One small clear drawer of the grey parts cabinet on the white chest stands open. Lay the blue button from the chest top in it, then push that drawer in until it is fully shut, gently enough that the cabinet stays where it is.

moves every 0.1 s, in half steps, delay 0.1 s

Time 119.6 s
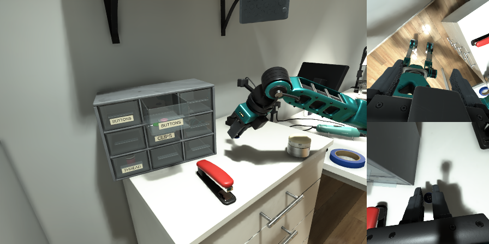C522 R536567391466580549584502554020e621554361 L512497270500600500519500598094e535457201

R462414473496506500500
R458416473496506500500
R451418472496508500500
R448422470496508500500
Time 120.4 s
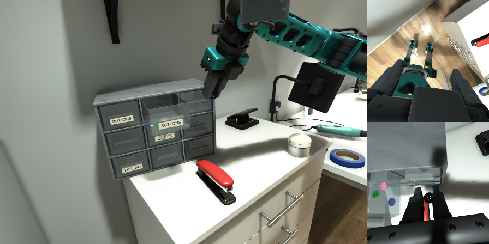C522 R515531378472584547590505544020e596510373 L512497270500600500519500598094e535457201

R421452470499510497500
R417470470499512497500
R417486472502510496500e412448456
R430502479502508496500e424472464
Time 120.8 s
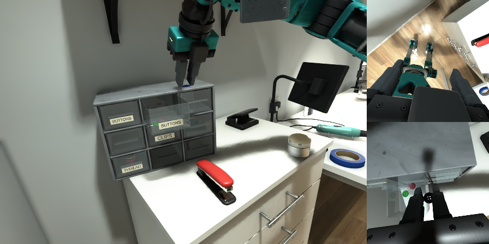C522 R500522372478585548593503538020e579489365 L512497270500600500519500598094e535457201

R448512486502508496500
R473510495
R491504500
hold
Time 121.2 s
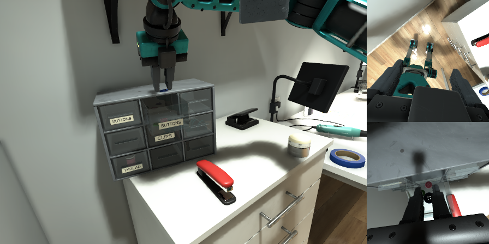C522 R486523367484585550595499531020e566484358 L512497270500600500519500598094e535457201

hold
R498530504496500500500
R496562507492498498500
R498572508491498495500
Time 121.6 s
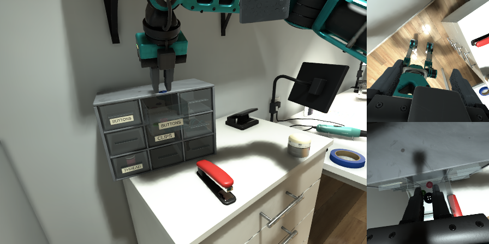C522 R485525368484585549595500531020e566485359 L512497269500600500519500598094e535457201

R499562506
R499548502496500500500e499524511
R500538500
R500528500
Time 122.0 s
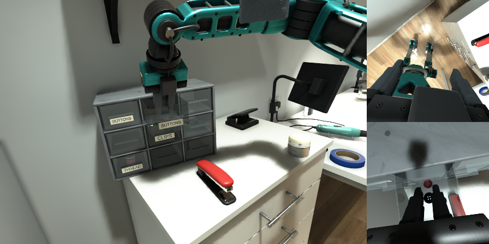C522 R485539369485588545595500532020e565491361 L512497269500600500519500598094e535457201

R500520500500500500513
R500510500
hold
hold
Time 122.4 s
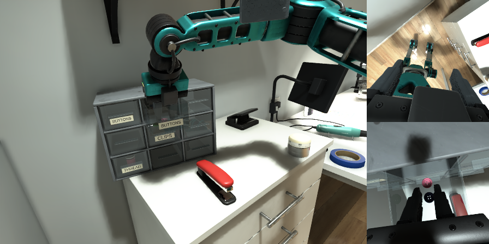C522 R485543369485588545595500532025e565492362 L512497270500600500519500598094e535457201

hold
R500500500
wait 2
R500476500
R501448498
R502430496502500501500
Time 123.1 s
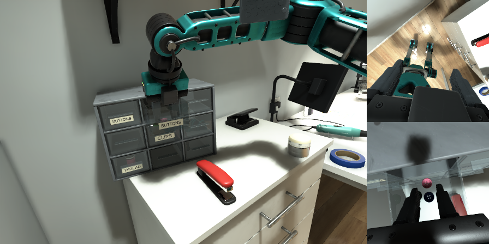C522 R485542369485588544595500532033e565491362 L512497270500600500519500598094e535457201

R503424490506500501500
R508434472512500504500e504476488
R516452452518500505500
R522476437521500507500
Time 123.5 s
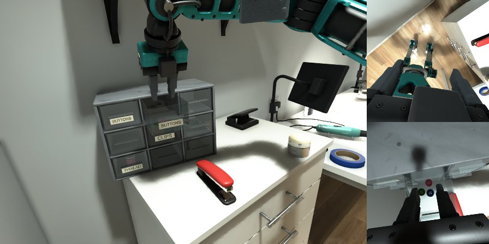C522 R486526366483586548595500532033e566486359 L512497270500600500519500598094e535457201

R524500429523498508500
R520524436521500507500
R517538450515500506500
R511548470510500503500e483508498
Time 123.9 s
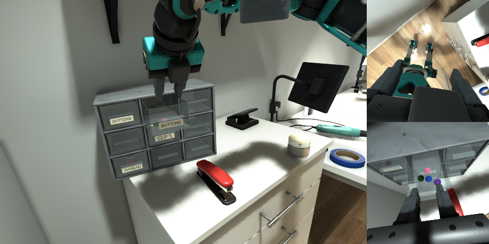C522 R490524353479577561594500533033e566481356 L512497269500600500519500598094e535457201

R504546488506500501500
R497536505504500502500
R493522517
R492510523
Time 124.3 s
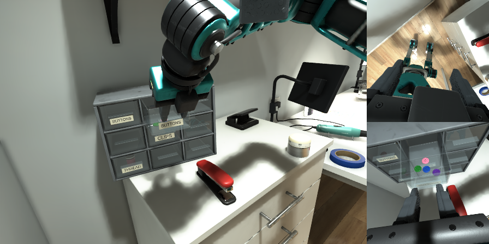C522 R492534348477571567594500533033e563482355 L512497270500600500519500598094e535457201

R490502527
R490500528
R491500529
R489500535
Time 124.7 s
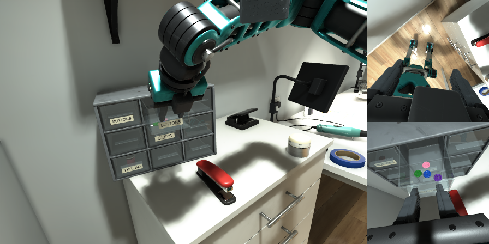C522 R490536353477571566594500533033e564484357 L512497270500600500519500598094e535457201

R486500540
R485500542
R487500543
R486500540
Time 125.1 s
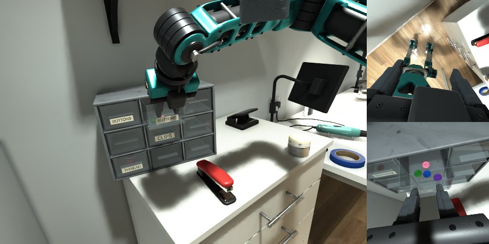C522 R487536362477571566594500533033e565486359 L512497270500600500519500598094e535457201

R486500540e500514509
R489500535
R490500528
R492500523
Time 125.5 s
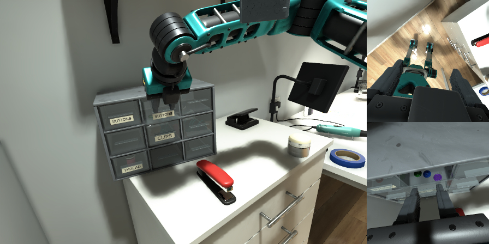C522 R484536371477571566594500533033e565488360 L512497270500600500519500598094e535457201

R493500517
R495500513
R496500512
hold
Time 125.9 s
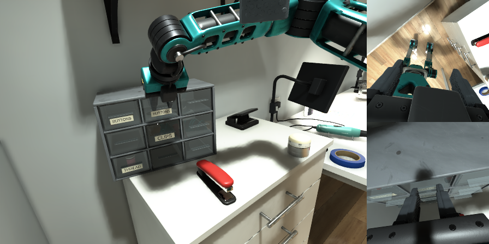C522 R483536375477571566594500533033e565489361 L512497270500600500519500598094e535457201

hold
hold
R506496485500500500540
R511492470502500501540
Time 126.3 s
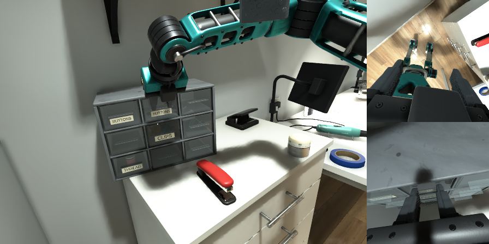C522 R482536376477571566594500533033e565489361 L512497270500600500519500598094e535457201

R513486457504500500540
R515482454506500501540
R515478454510500503540
R516474457512500504540
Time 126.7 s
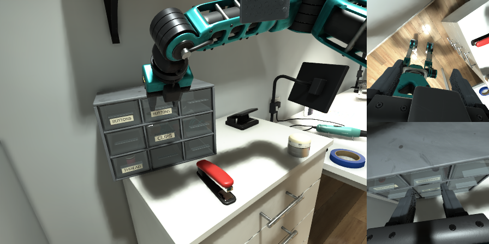C522 R485533367476569568594500533054e565486359 L512497270500600500519500598094e535457201

R514474460512500504500e495486488
R511474465512500504500
R506486480508500502500
R501494494
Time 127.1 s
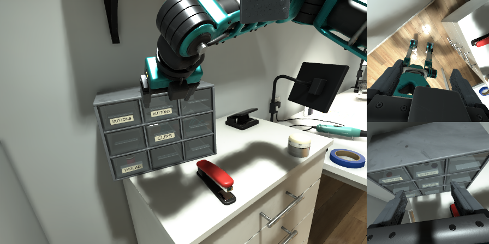C522 R489527358474562574594500533090e565482356 L512497270500600500519500598094e535457201

hold
hold
hold
hold
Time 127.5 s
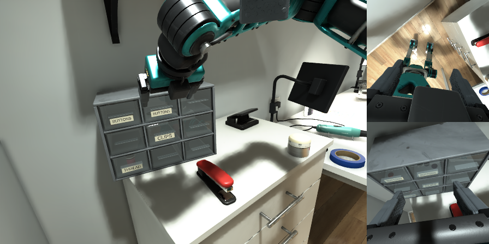C522 R489527357474560575594500533094e564481356 L512497270500600500519500598094e535457201

hold
hold
hold
hold
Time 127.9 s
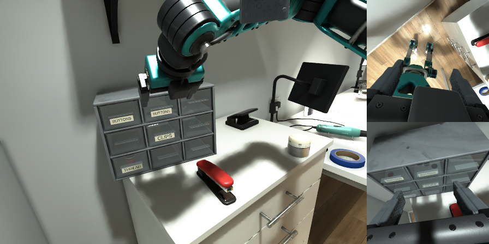C522 R489527357474561575594500533094e564481356 L512497270500600500519500598094e535457201

done
